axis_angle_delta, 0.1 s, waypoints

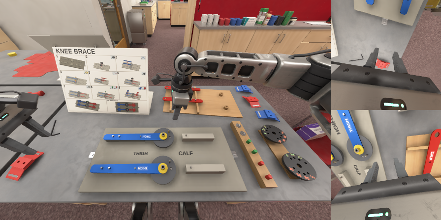R 424 -39 91, -2 9 -100, 100 2 -2, 44. L 260 350 152, 0 0 -100, -100 -1 0, 40. Base. Head 0 47. Camera 120 0 429, 68 0 -73, 0 -100 0

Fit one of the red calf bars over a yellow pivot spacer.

right position: 11.1 -2.6 -0.2; rotation: -0.63 -0.10 -0.77 6.4; gripper: 4.3
left position: 0.0 -0.1 -0.1
base: 0.0 0.0 0.0
head: -0.1 -0.4
